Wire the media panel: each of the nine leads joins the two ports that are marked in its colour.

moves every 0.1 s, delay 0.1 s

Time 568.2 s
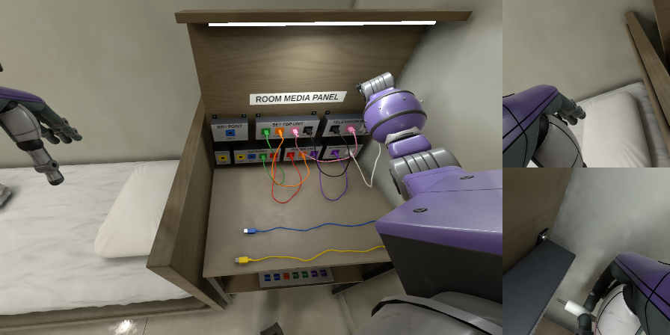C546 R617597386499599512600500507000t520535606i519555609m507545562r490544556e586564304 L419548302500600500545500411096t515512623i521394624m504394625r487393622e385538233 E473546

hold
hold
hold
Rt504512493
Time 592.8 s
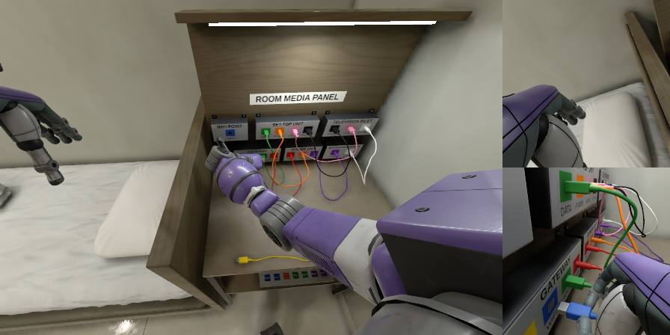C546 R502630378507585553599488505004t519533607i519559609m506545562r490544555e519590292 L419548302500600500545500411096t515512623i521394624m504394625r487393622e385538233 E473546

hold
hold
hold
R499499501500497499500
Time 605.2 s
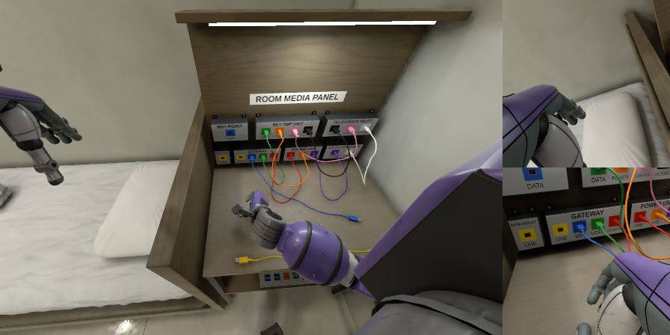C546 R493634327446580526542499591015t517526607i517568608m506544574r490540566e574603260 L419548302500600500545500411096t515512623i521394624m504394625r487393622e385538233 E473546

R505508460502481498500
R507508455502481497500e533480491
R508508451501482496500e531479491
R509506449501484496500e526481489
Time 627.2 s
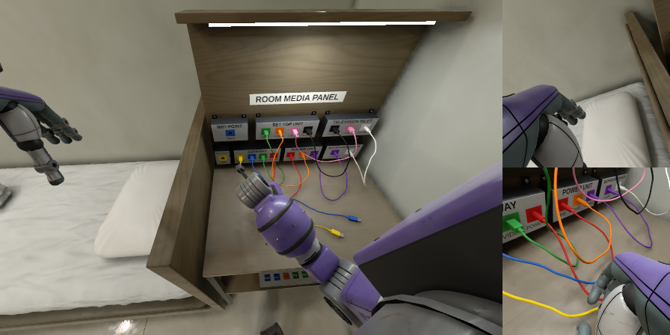C546 R514634335473594523586513549015t517526607i517568608m506544574r490540566e556608260 L419548302500600500545500411096t515512623i521394624m504394625r487393622e385538233 E473546

R547509481492483492500
R547506487492484490500
R547503492492485488500
R545501496492487487500e541481504
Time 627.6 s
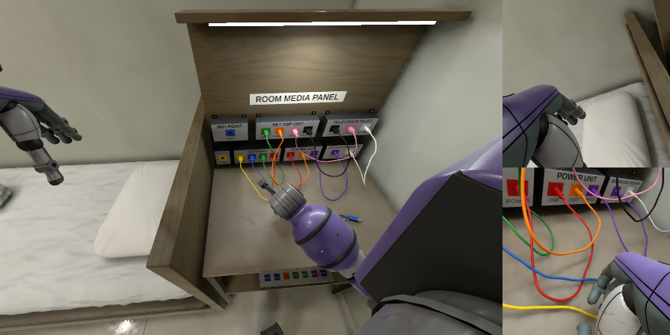C546 R531637328481598509576509565015t517526607i517568608m506544574r490540566e571604255 L419548302500600500545500411096t515512623i521394624m504394625r487393622e385538233 E473546

R543498499493489486500
R543497500492489484500
R542496501492490484500
R542495502492491483500
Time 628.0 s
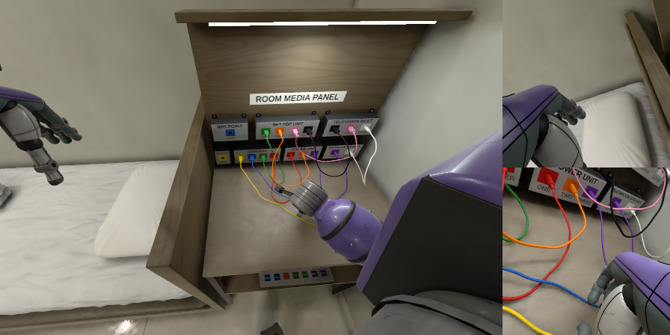C546 R550636327501600496565502576015t517526607i517568608m506544574r490540566e586596257 L419548302500600500545500411096t515512623i521394624m504394625r487393622e385538233 E473546

R541493501492492483500
R541491499492493483500e523477510
R543489496491494483500e525474508
R539487489492494483500
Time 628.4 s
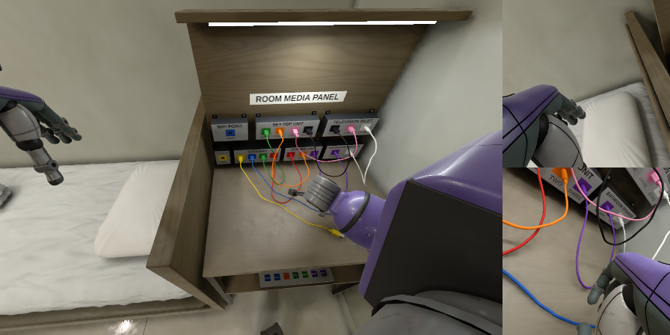C546 R570632326528595485555496584015t517526607i517568608m506544574r490540566e599585261 L419548302500600500545500411096t515512623i521394624m504394625r487393622e385538233 E473546

R528485477492494484500
R516485469493495485500
R503489470494496488500e502499492
R494493474495496491500e481527472
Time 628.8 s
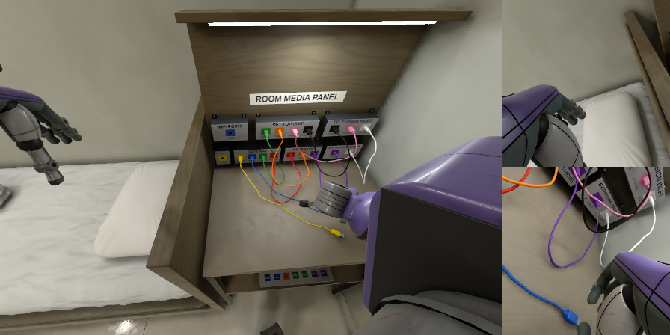C546 R579627317547586480548494588015t517526607i517568608m506544574r490540566e605579260 L419548302500600500545500411096t515512623i521394624m504394625r487393622e385538233 E473546

R491495476496497492500e461547451
R491496473496498491500e455545449
R487498469495498490500e457533455
R484501469495497491500e463523462
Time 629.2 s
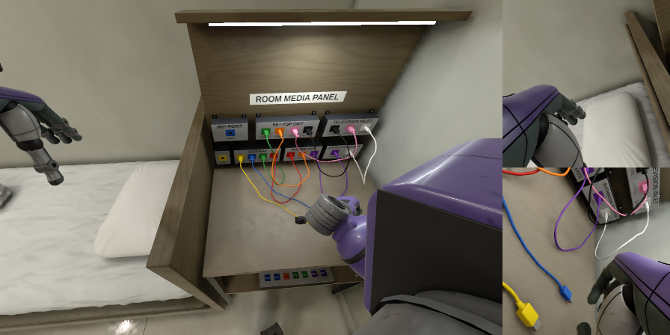C546 R575625305559577476543495590015t517526607i517568608m506544574r490540566e589595241 L419548302500600500545500411096t515512623i521394624m504394625r487393622e385538233 E473546

R486506477497498494500e471514470
R492509485499499496500e480508478
R496506494e489503488
hold
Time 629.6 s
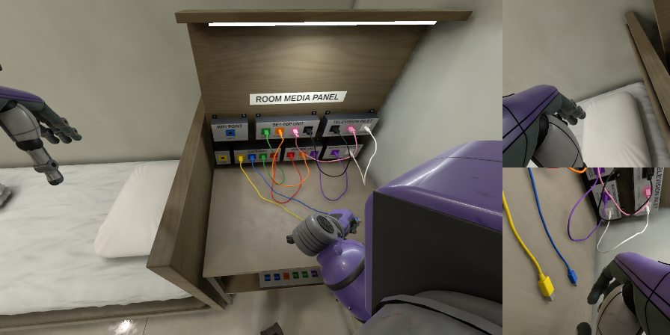C546 R572627298564573476541494591015t517526607i517568608m506544574r490540566e581599232 L419548302500600500545500411096t515512623i521394624m504394625r487393622e385538233 E473546

hold
hold
R502508505504498500500e498499491
R504516511508495499500e496498484
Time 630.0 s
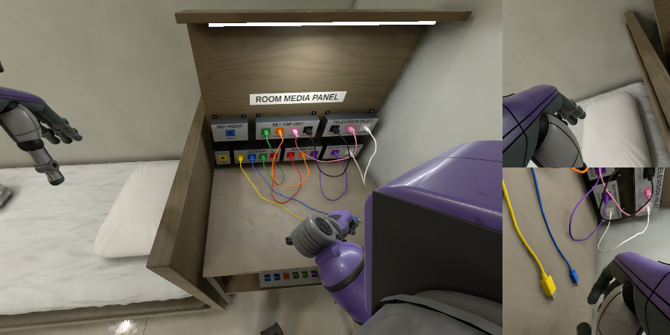C546 R571627298564573476541494591015t517526607i517568608m506544574r490540566e580599231 L419548302500600500545500411096t515512623i521394624m504394625r487393622e385538233 E473546

R506521520512493498500e500498489
R505519530513493498500e503500503
R499515533506499500500e494508520
R492509529496506502500e478516531
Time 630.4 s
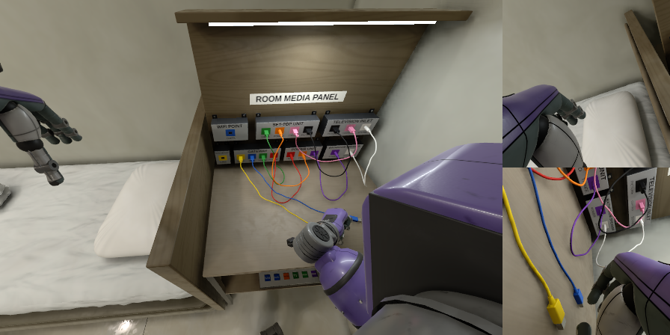C546 R573635308567574493533479592015t517526607i517568608m506544574r490540566e580599228 L419548302500600500545500411096t515512623i521394624m504394625r487393622e385538233 E473546

R485507512489510502500e466519525
R481507494487510502500e466515513
R484509487491507501500
R491511491496503501500
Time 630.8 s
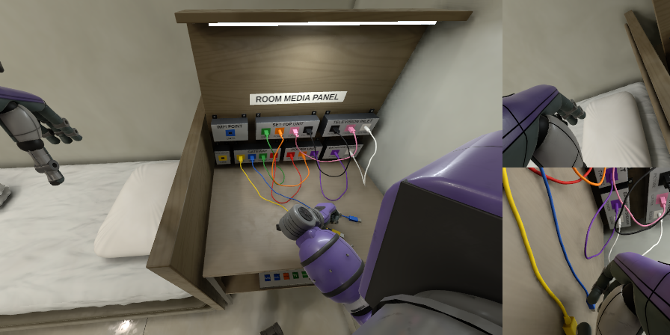C546 R567639310563573473546493589015t517526607i517568608m506544574r490540566e567606238 L419548302500600500545500411096t515512623i521394624m504394625r487393622e386538233 E473546

R497509496
hold
hold
hold
R508499501
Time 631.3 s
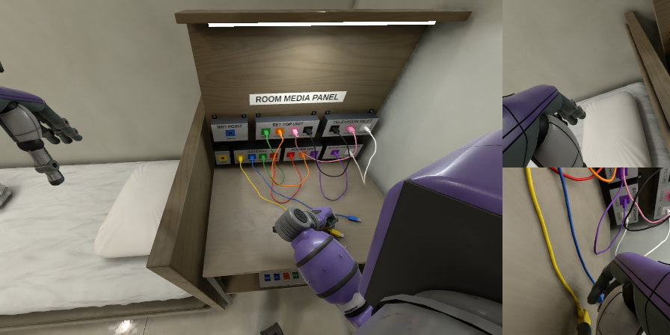C546 R566641309562573472546495589015t517526607i517568608m506544574r490540566e566606237 L419548302500600500545500411096t515512623i521394624m504394625r487393622e385538233 E473546

R515499501500499500500
R515504500
R510509498
R505511498
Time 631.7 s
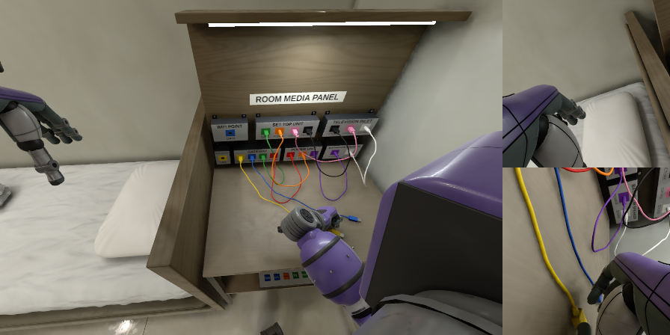C546 R570642309563573473545495589015t517526607i517568608m506544574r490540566e569605236 L419548302500600500545500411096t515512623i521394624m504394625r487393622e385538233 E473546

R501509499
hold
hold
R500501500
